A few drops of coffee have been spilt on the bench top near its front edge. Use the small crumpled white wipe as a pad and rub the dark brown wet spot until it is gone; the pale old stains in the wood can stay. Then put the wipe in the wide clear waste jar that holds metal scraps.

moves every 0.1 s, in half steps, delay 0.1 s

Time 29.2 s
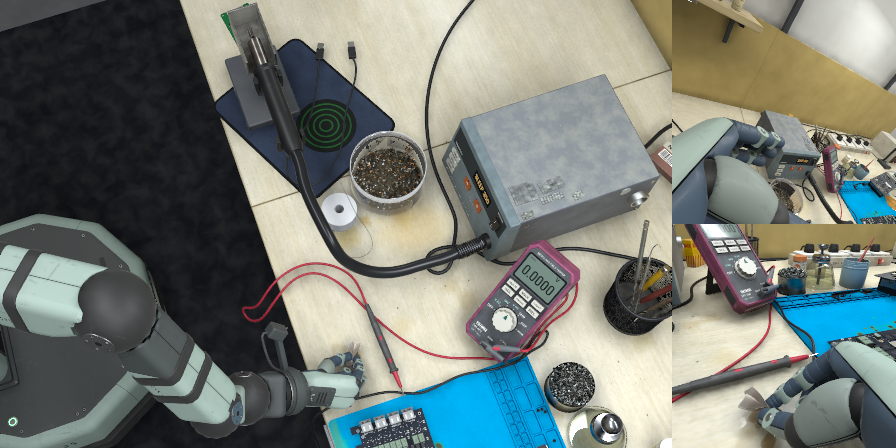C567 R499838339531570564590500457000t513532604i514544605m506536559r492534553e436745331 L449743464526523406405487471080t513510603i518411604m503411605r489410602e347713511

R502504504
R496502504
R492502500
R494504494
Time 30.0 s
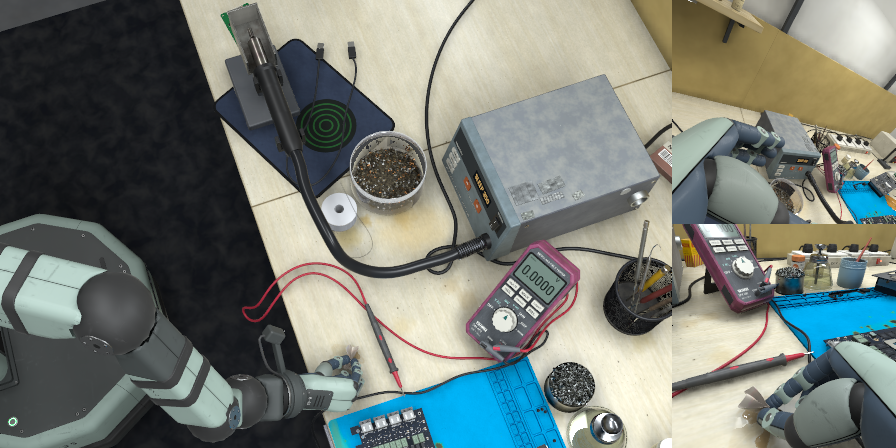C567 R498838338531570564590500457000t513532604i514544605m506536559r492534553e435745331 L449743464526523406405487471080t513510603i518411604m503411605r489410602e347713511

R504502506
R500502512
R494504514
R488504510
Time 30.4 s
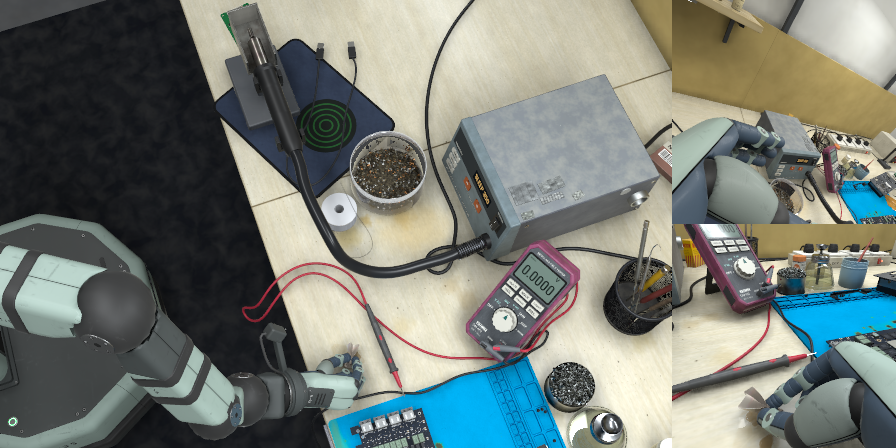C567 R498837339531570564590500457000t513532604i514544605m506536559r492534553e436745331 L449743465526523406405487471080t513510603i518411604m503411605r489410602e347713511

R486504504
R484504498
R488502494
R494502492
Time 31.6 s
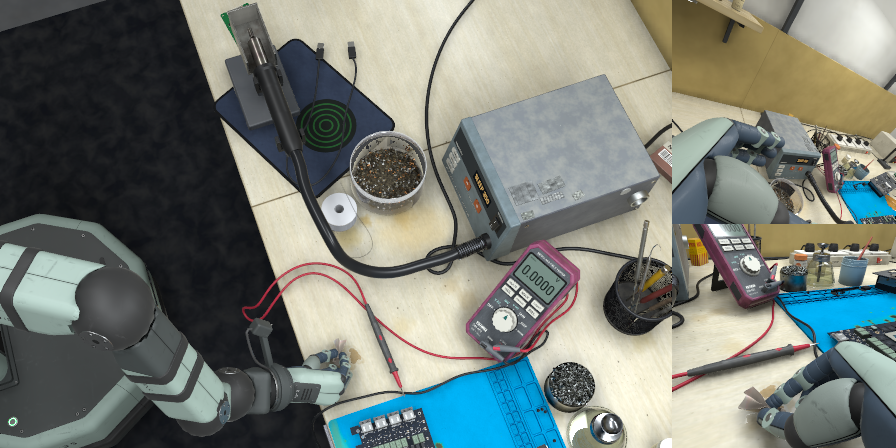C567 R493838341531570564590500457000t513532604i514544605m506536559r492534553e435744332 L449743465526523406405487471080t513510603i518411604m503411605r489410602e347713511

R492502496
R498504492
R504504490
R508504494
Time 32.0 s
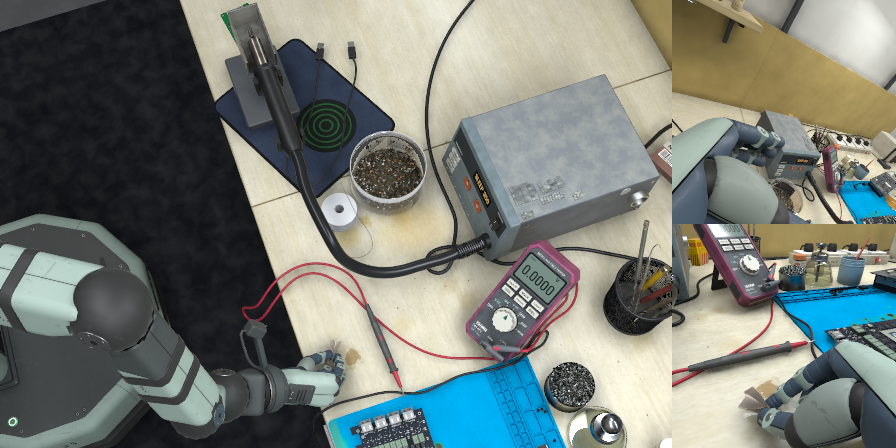C567 R492837339531570564590500457000t513532604i514544605m506536559r492534553e435743331 L449743465526523406405487471080t513510603i518411604m503411605r489410602e347713511

R512504500
R512504506
R508504510
R502504512
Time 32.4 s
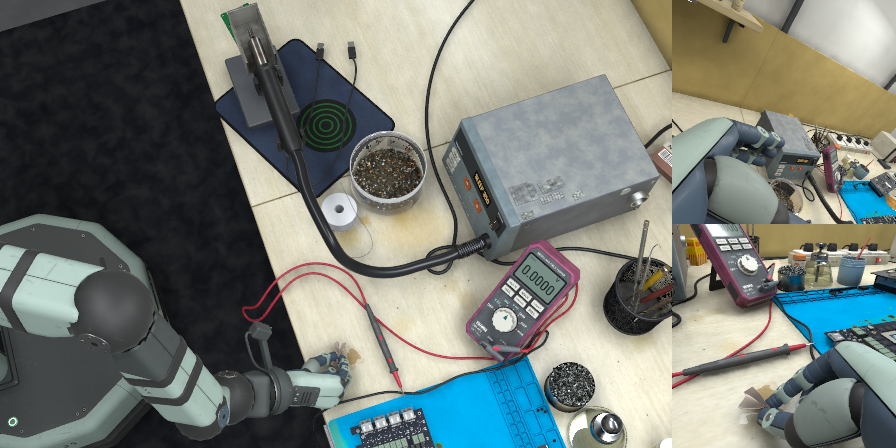C567 R494838340531570564590500457000t513532604i514544605m506536559r492534553e435744331 L449743465526523406405487471080t513510603i518411604m503411605r489410602e347713511

R496502510
R494502506
R496504502
R506504504
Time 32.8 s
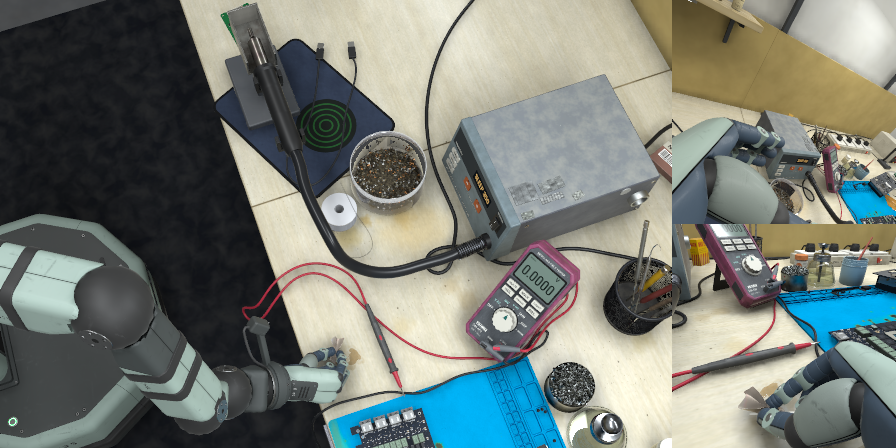C567 R492837341531570564590500457000t513532604i514544605m506536559r492534553e435743332 L449743465526523406405487471080t513510603i518411604m503411605r489410602e347713511

R516502512
R526490520
R532476522502500498500
R534466521504500498500
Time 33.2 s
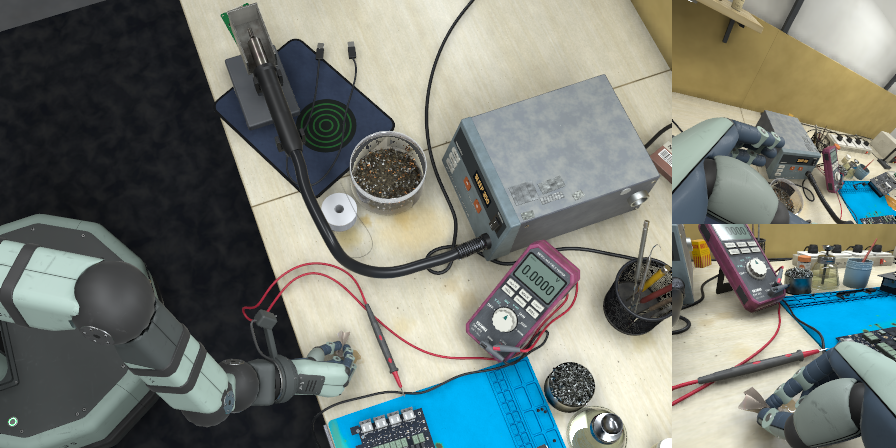C567 R497835344531570564590500457000t513532604i514544605m506536559r492534553e436741333 L449743465526523406405487471080t513510603i518411604m503411605r489410602e347713511

R532466522504500498500
R520478514
hold
hold
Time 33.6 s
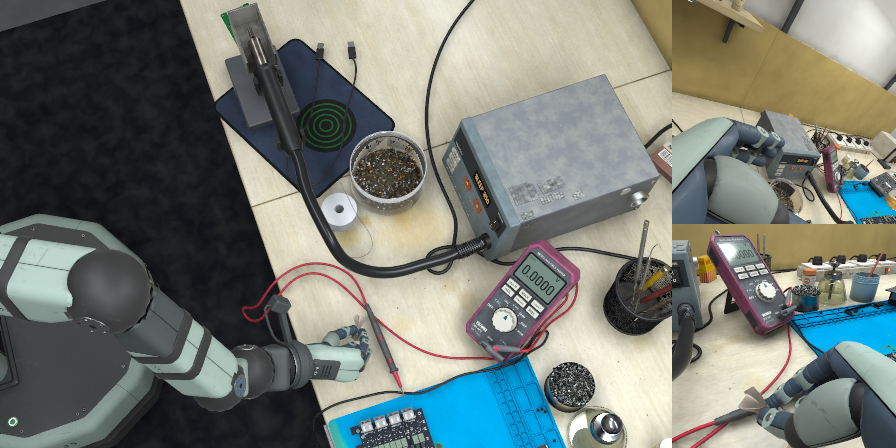C567 R501829347532568566590500457000t513532604i514544605m506536559r492534553e435738335 L449743465526523406405487471080t513510603i518411604m503411605r489410602e347713511

hold
R498522496
R496540490498500502500
R494542486496500504500t500501500i500499500
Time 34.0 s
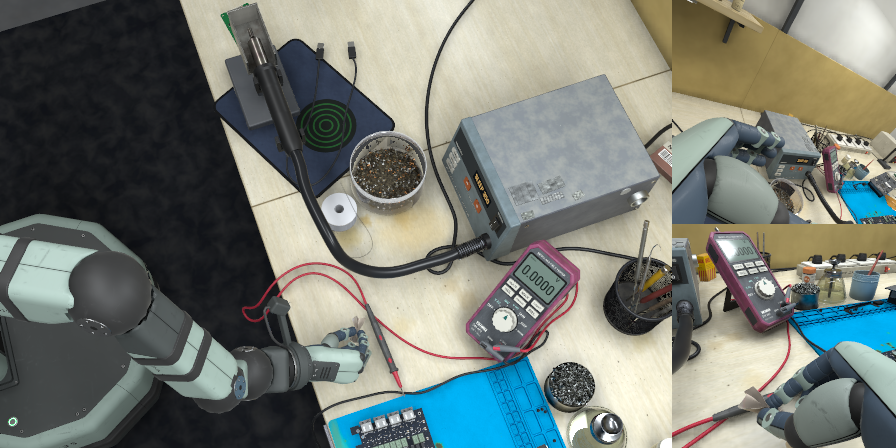C567 R500832346532569566590500457000t513532604i514544605m506536559r492534553e435739334 L449743465526523406405487471080t513510603i518411604m503411605r489410602e347713511

R496532488496500502500
R498522492r500500501
R498514496498500500500
R498508496m500500501
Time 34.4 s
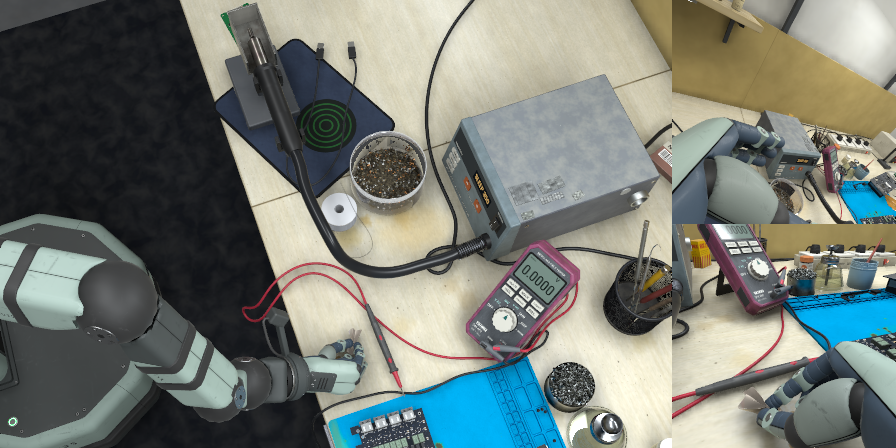C567 R499838344531570564590500457000t513531604i514544605m506536559r492534553e436744334 L449743465526523406405487471080t513510603i518411604m503411605r489410602e347713511

R494506492
R496504484
R500504482
R508504486
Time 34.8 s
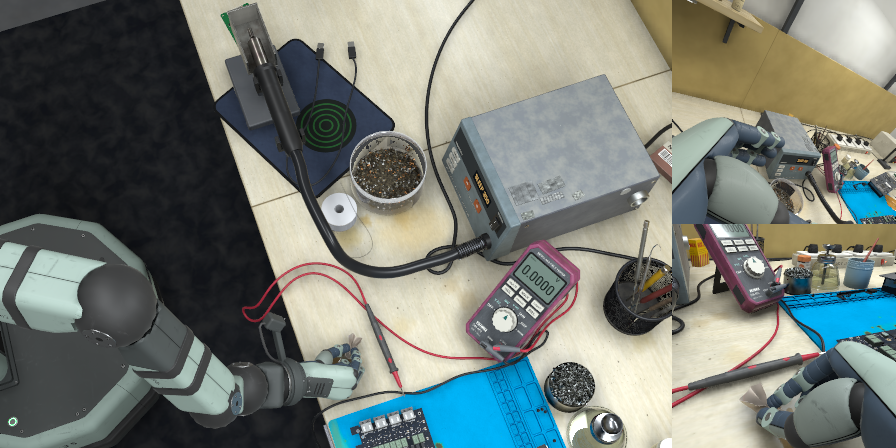C567 R498838342531571564590500457000t514532604i514544605m506536560r492534553e436745333 L449743465526523406405487471080t513510603i518411604m503411605r489410602e347713511

R512504492
R514504500t499501500
R514504508
R510504514
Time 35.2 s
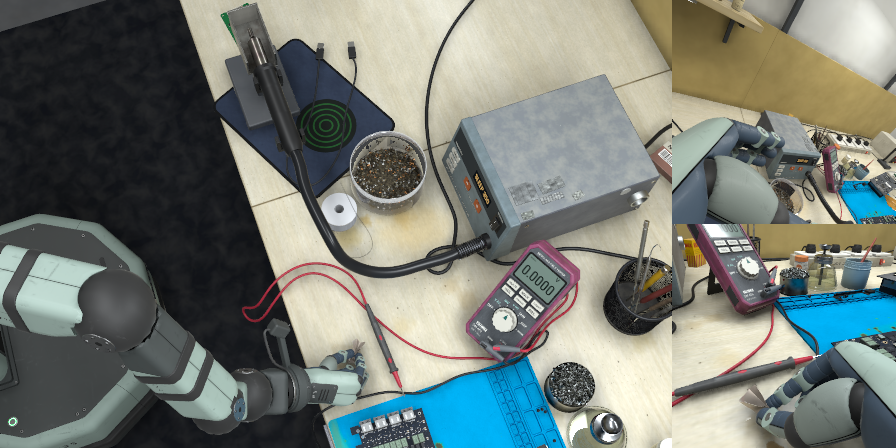C567 R500838340531571564590500457000t514532604i514544605m506536560r492534553e436745332 L449743464526523406405487471080t513510603i518411604m503411605r489410602e347713511

R504504514
R496504508i500499500
R492504502
R490504494
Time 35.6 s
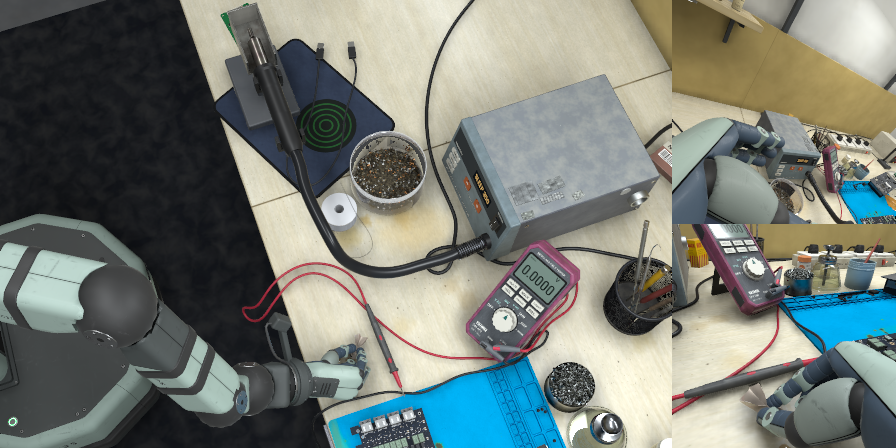C567 R500838342531571564590500457000t514532604i514544606m506536560r492534553e436745333 L449743465526523406405487471080t513510603i518411604m503411605r489410602e347713511

R492504488
R496504486t499501500
R502506488
R508506494
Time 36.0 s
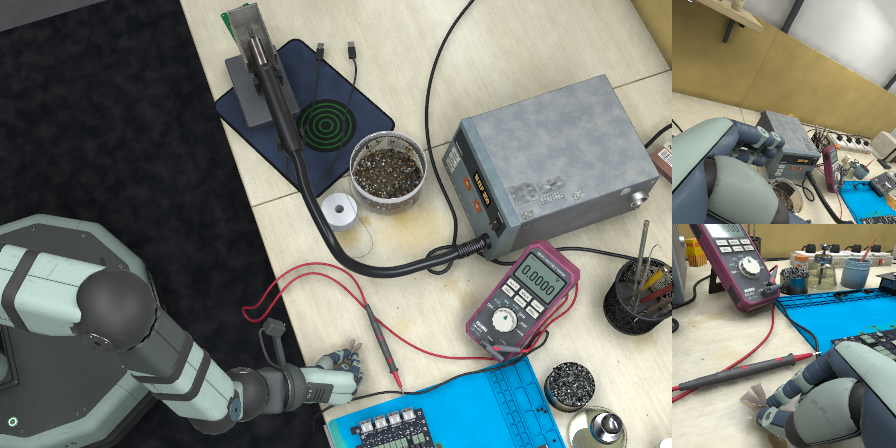C567 R498838340531571564590500457000t514532605i514544606m506536560r492534553e436745331 L449743465526523406405487471080t513510603i518411604m503411605r489410602e347713511

R510504502
R510504510i500498499
R508504518e502494512
R500506518e502494512
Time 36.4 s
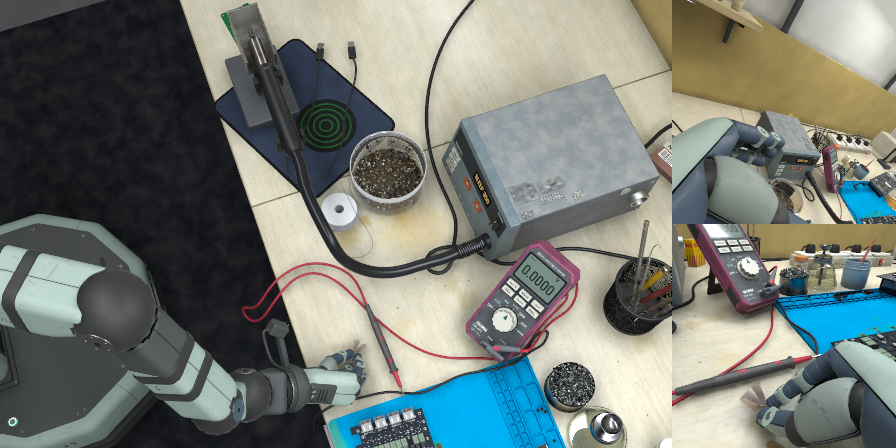C567 R499838340531571564590500457000t513532605i514544605m506536560r492534553e436745331 L449743464526523406405487471080t513510603i518411604m503411605r489410602e347713511

R494506512e502494510
R490504504e500492502
R488504498
R490506488
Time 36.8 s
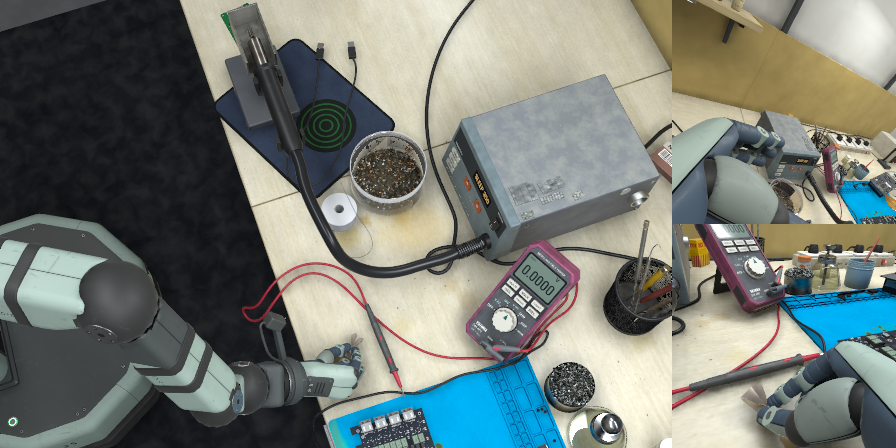C567 R498838342531571564590500457000t514532604i514544605m506536560r492534553e436745334 L449743465526523406405487471080t513510603i518411604m503411605r489410602e347713511

R492506484
R498504486
R502504492
R506504500i500498500
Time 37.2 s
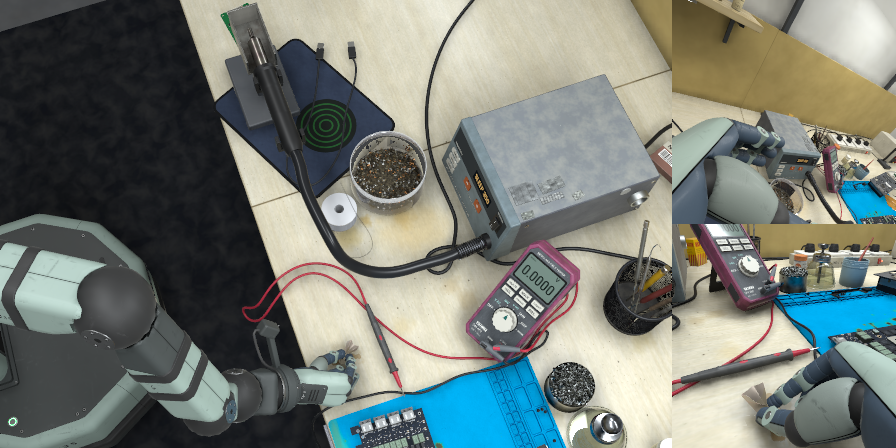C567 R496838340531571564590500457000t514532605i514544605m506536560r492534553e436745332 L449743465526523406405487471080t513510603i518411604m503411605r489410602e347713511

R506504508
R502504514
R498506516t499502499
R490506510i500497499
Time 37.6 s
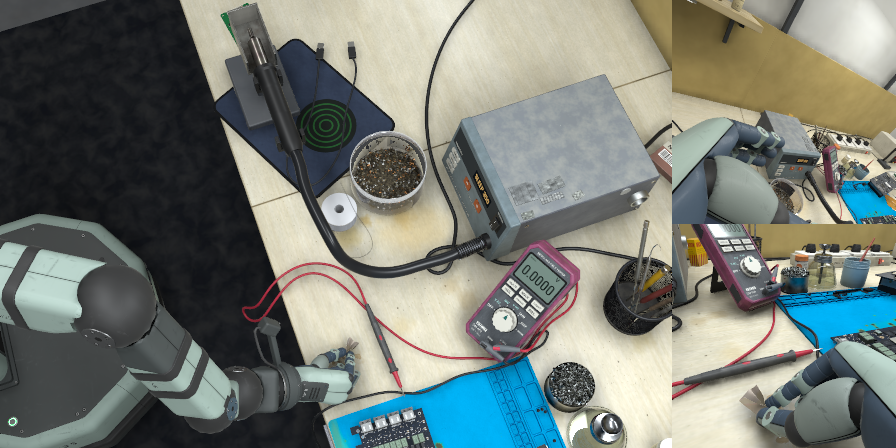C567 R496838341531571564590500457000t514532604i514544606m506536560r492534553e436744333 L449743464526523406405487471080t513510603i518411604m503411605r489410602e347713511

R486504502t499502500
R484504492
R486504486
R494504486
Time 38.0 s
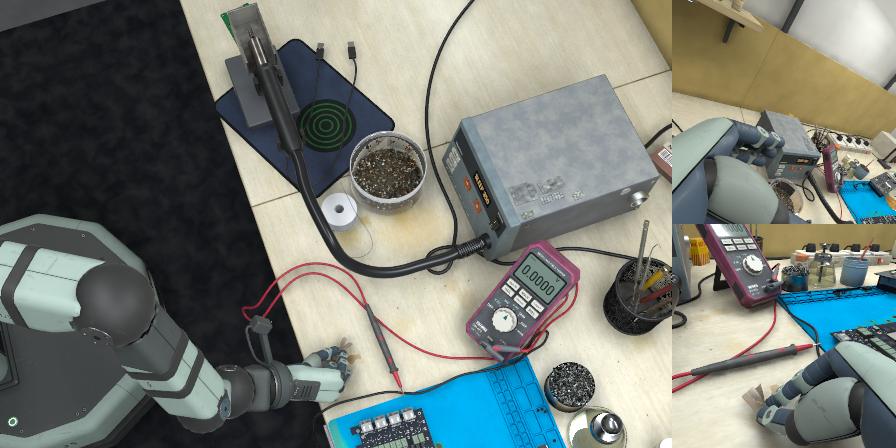C567 R493838341531571564590500457000t514533605i514544606m506536560r492534553e436744333 L449743465526523406405487471080t513510603i518411604m503411605r489410602e347713511

R502506488
R510506494t499502499
R512504500
R512504508
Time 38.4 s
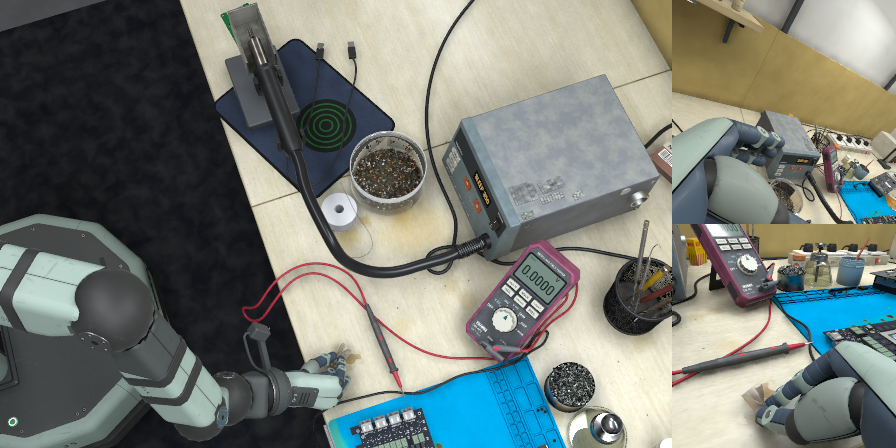C567 R493838339531571564590500457000t514532605i514544606m506536560r492534553e435744331 L449743465526523406405487471080t513510603i518411604m503411605r489410602e347713511

R508504514
R506504512
hold
hold
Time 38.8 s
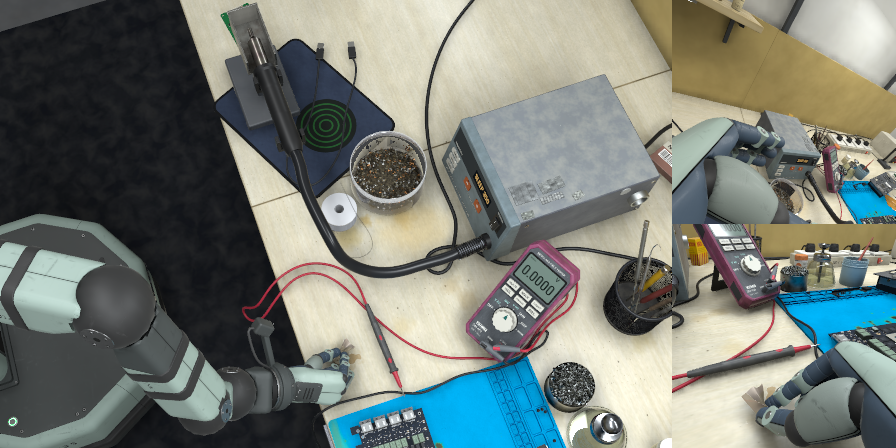C567 R494838341531571564590500457000t514532605i514544606m506536560r492534553e436744332 L449743465526523406405487471080t513510603i518411604m503411605r489410602e347713511

hold
R506504494
R510504486
R514504486
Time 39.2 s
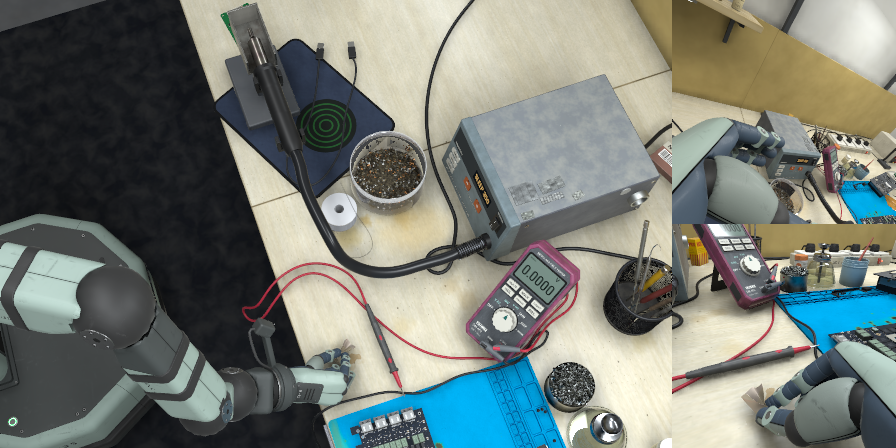C567 R495838339531571564590500457000t514532605i514544606m506536560r492534553e436744332 L449743465526523406405487471080t513510603i518411604m503411605r489410602e347713511

R516504496
R516504506
R512504510
R508504508
